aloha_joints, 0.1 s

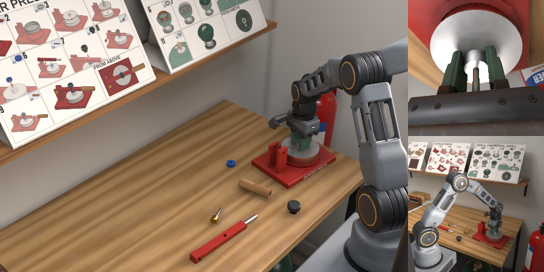R joints 31 30 102 0 48 -103, 453 -239 68, -1 0 -100, 95 -31 -1, 29. Torso joints 502. Base. Camera -263 987 1068, 55 -60 -57, -74 -68 0
[0.545, 0.529, 1.787, -0.007, 0.831, -1.796, 0.31, 0.502, 0.000, 0.000, 0.000]

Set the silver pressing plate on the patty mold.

[0.545, 0.529, 1.786, -0.008, 0.833, -1.794, 0.48, 0.502, 0.000, 0.000, 0.000]
